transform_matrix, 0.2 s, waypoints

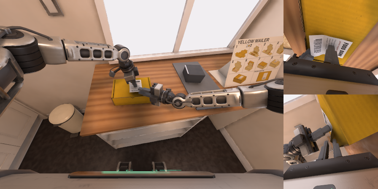R 456 5 904, 47 86 -22, -24 -11 -96, 14. L 513 39 893, 2 -24 -97, 100 10 0, 0. Base. Head 0 52. Camera 115 0 1308, 62 0 -79, 0 -100 0
right matrix: 0.849 -0.241 0.470 0.456 -0.506 -0.113 0.855 0.005 -0.153 -0.964 -0.218 0.904; gripper: 0.014
left matrix: -0.093 0.995 0.024 0.513 0.966 0.096 -0.239 0.039 -0.240 0.001 -0.971 0.893; gripper: 0.000
base: 0.000 0.000 0.000
head: -0.001 0.907

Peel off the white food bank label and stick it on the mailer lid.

right matrix: 0.849 -0.241 0.470 0.451 -0.506 -0.113 0.855 -0.005 -0.153 -0.964 -0.218 0.905
left matrix: -0.094 0.995 0.024 0.513 0.966 0.097 -0.239 0.040 -0.240 0.001 -0.971 0.892
